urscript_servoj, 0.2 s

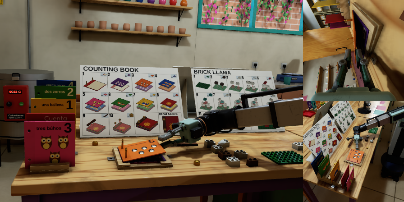R joints 57 73 107 104 82 -75 170, 609 -458 910, 91 35 -21, -22 0 -98, 13. Torso joints 666. Camera 870 413 1202, -23 -96 -17, -97 23 5
servoj([0.9917, 1.2701, 0.107, 0.104, 1.4288, -1.3056, 2.9612])
rq_move(220)
set_torso([0.666])

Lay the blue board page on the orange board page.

servoj([0.9995, 1.3266, 0.105, 0.101, 1.3908, -1.3127, 2.9432])
rq_move(186)
